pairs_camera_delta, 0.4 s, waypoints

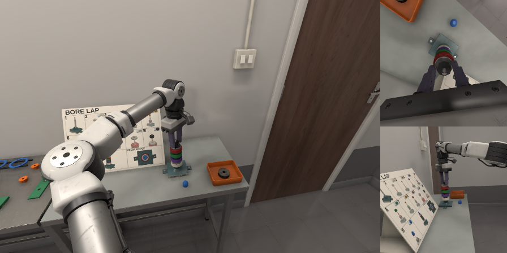R -59 65 676, -1 87 49, -53 41 -74, 37. Base. Camera 552, 0 -87 -50

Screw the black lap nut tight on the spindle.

position x=-1 y=+0 z=+0 rotation rx=+0.0 ry=-42.6 rz=-24.5 | base forward=+0 left=+0 turn_left=+0.0
